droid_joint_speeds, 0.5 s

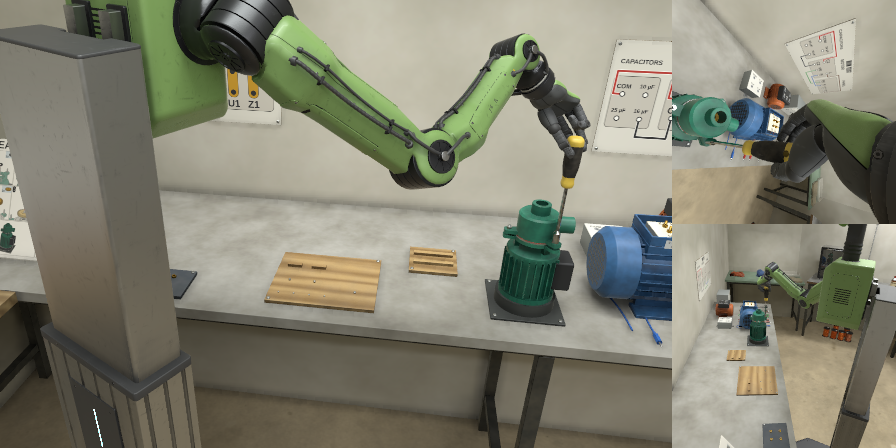R joints 38 31 83 -84 -23, 607 -493 384, -11 -61 -78, 99 -5 -10, 34, tips 15 22 124, 24 71 125, 6 71 125, -10 40 66. Torso joints 923. Base. Camera -530 -760 767, 72 52 -46, 60 -80 2

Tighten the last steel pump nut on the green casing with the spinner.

[0.21, -0.02, -0.28, -0.17, 0.41, 0.85, 0.002, 0.019, -0.003, -0.002, -0.010, -0.001, 0.000, -0.009, -0.001, 0.000, 0.000, -0.002, 0.000, 0.000, 0.000, 0.000]
